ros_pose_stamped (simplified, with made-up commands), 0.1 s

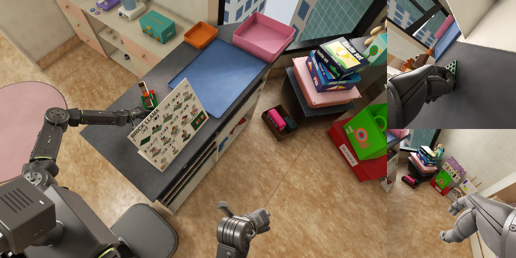R 482 -417 360, 0 1 -100, 89 -45 0, 44, tips 12 11 104, 20 68 105, 5 68 106, -8 34 55, -18 33 50. L 597 367 5, 16 10 -98, -99 3 -16, 0, tips 28 -66 79, 24 -93 102, 4 -34 54, -8 -32 49, -18 -31 46. Base. Camera 336 -344 1157, 30 33 -89, 66 -75 -6
right_pose: {position: {x: 0.4823, y: -0.4170, z: 0.3598}, orientation: {x: -0.852, y: -0.523, z: -0.004, w: 0.004}}
right_gripper: {position: 0.0444}
right_thumb: {thumb_x: 0.0122, thumb_y: 0.0106, thumb_z: 0.1045}
right_index: {index_x: 0.0198, index_y: 0.0676, index_z: 0.1053}
right_middle: {middle_x: 0.0055, middle_y: 0.0677, middle_z: 0.1056}
right_ring: {ring_x: -0.0082, ring_y: 0.0335, ring_z: 0.0553}
right_little: {little_x: -0.0180, little_y: 0.0330, little_z: 0.0497}
left_pose: {position: {x: 0.5973, y: 0.3665, z: 0.0050}, orientation: {x: -0.696, y: 0.711, z: -0.021, w: 0.094}}
left_gripper: {position: 0.0000}
left_thumb: {thumb_x: 0.0275, thumb_y: -0.0656, thumb_z: 0.0794}
left_index: {index_x: 0.0240, index_y: -0.0930, index_z: 0.1022}
left_middle: {middle_x: 0.0043, middle_y: -0.0337, middle_z: 0.0538}
left_ring: {ring_x: -0.0084, ring_y: -0.0315, ring_z: 0.0493}
left_little: {little_x: -0.0184, little_y: -0.0314, little_z: 0.0458}
base: {forward: 0.0000, left: 0.0000, turn_left: 0.000}

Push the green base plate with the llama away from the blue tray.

right_pose: {position: {x: 0.4823, y: -0.4171, z: 0.3598}, orientation: {x: -0.852, y: -0.523, z: -0.003, w: 0.004}}
right_thumb: {thumb_x: 0.0123, thumb_y: 0.0098, thumb_z: 0.1044}
right_index: {index_x: 0.0198, index_y: 0.0677, index_z: 0.1053}
right_ring: {ring_x: -0.0083, ring_y: 0.0335, ring_z: 0.0553}
right_little: {little_x: -0.0174, little_y: 0.0332, little_z: 0.0492}
left_pose: {position: {x: 0.5573, y: 0.3590, z: 0.0043}, orientation: {x: -0.671, y: 0.736, z: -0.022, w: 0.089}}
left_thumb: {thumb_x: 0.0279, thumb_y: -0.0660, thumb_z: 0.0796}
left_index: {index_x: 0.0241, index_y: -0.0920, index_z: 0.1026}
left_ring: {ring_x: -0.0085, ring_y: -0.0314, ring_z: 0.0500}
left_little: {little_x: -0.0183, little_y: -0.0314, little_z: 0.0458}
base: {forward: 0.0000, left: 0.0002, turn_left: 0.000}
